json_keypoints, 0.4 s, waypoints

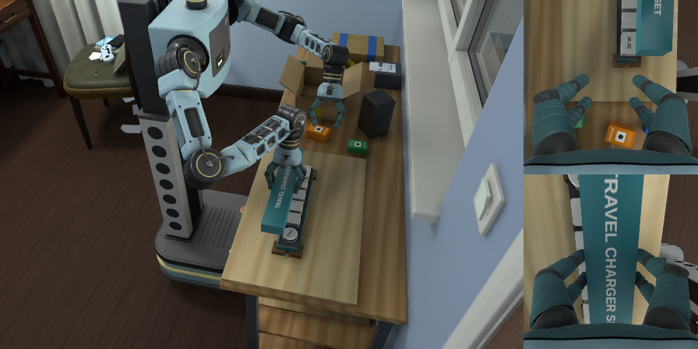R 369 -236 115, 0 -25 -97, -100 1 0, 60, tips 19 -38 131, 19 39 131, -19 38 131, -19 -38 131. L 463 20 181, 0 -48 -88, -100 1 -1, 57, tips 19 37 131, 19 -37 131, -19 -37 131, -19 37 131. Base. Camera 500 -1156 1045, -16 71 -69, 98 22 0
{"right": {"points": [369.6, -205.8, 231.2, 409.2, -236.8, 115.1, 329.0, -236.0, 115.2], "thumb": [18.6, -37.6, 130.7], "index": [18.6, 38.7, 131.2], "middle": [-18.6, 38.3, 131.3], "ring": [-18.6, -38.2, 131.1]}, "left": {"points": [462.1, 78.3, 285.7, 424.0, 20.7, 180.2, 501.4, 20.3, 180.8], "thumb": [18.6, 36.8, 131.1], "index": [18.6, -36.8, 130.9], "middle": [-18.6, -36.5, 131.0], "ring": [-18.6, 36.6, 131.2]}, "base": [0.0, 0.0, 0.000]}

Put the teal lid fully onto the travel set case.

{"right": {"points": [368.3, -204.5, 230.0, 400.4, -236.3, 114.1, 334.6, -235.2, 114.2], "thumb": [18.6, -31.6, 130.8], "index": [18.6, 30.4, 130.3], "middle": [-18.6, 30.0, 130.8], "ring": [-18.6, -30.2, 130.2]}, "left": {"points": [462.2, 78.6, 285.4, 424.5, 20.7, 180.0, 502.0, 20.9, 180.6], "thumb": [18.6, 37.3, 131.1], "index": [18.6, -37.1, 130.9], "middle": [-18.6, -36.4, 131.3], "ring": [-18.6, 36.9, 131.2]}, "base": [-0.3, -0.5, 0.000]}
